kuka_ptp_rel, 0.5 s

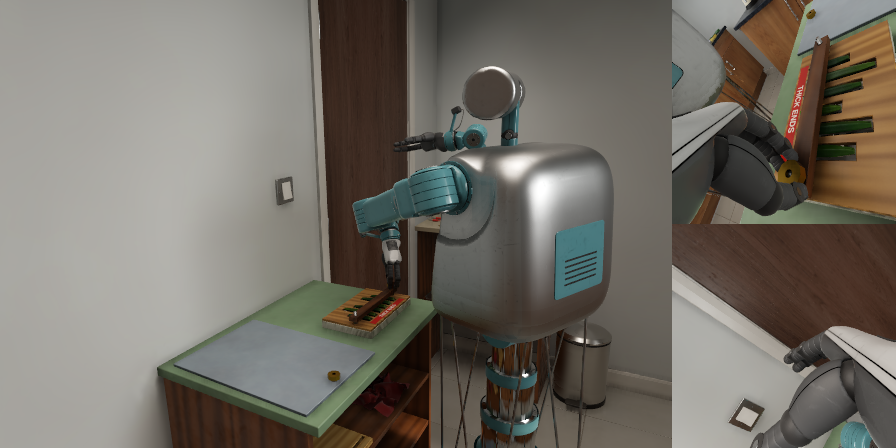R joints 50 0 -17 135 21 -95 111, 464 -28 507, 37 93 -3, 90 -37 -23, 96, tips 15 -12 123, 21 106 124, 4 106 125. L joints 73 -2 -89 49 92 -110 -149, 420 61 71, 0 1 -100, 92 -40 0, 22, tips 15 -28 124, 24 -65 125, 6 -66 125. Torso joints 416. Base. Camera -719 957 615, 83 -51 -23, -53 -85 -4

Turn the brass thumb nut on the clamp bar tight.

R: PTP_REL {A1 -0.03, A2 -0.03, A3 -0.12, A4 -0.11, A5 -0.11, A6 0.11, A7 -0.01}
L: PTP_REL {A1 -0.70, A2 2.03, A3 2.29, A4 0.20, A5 2.53, A6 2.09, A7 8.08}
L: GRIP(29.7)
L: SET_thumb({thumb_x 1.3, thumb_y 12.5, thumb_z 2.4})
L: SET_index({index_x 0.8, index_y -8.7, index_z 1.5})
L: SET_middle({middle_x 0.1, middle_y -8.5, middle_z 1.8})
